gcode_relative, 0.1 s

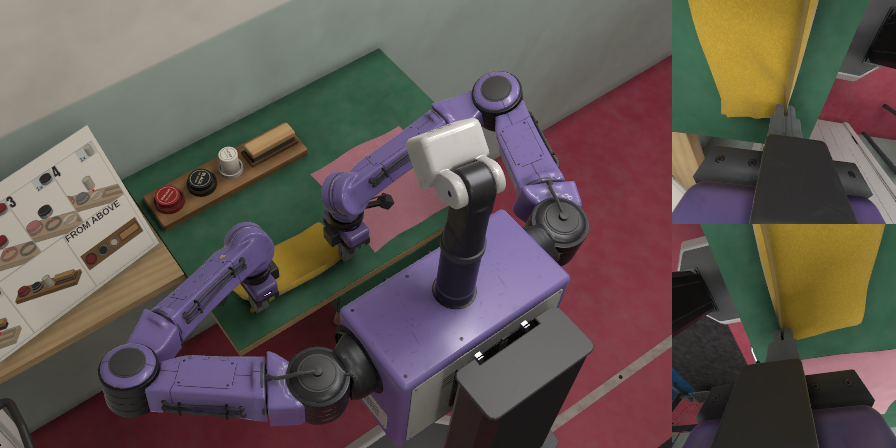R 390 -30 842, 0 0 -100, 100 0 0, 2. L 392 183 845, 1 0 -100, -100 0 -1, 3. Base. Camera -414 518 2368, 47 -31 -82, -57 -82 -2

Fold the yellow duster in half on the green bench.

T1 G91 G1 X-2.2 Y-0.7 Z0.9 A0.0 B0.0 C0.0 S20.4
T2 G91 G1 X-3.3 Y-0.4 Z2.0 A-0.1 B-0.5 C0.0 S20.2
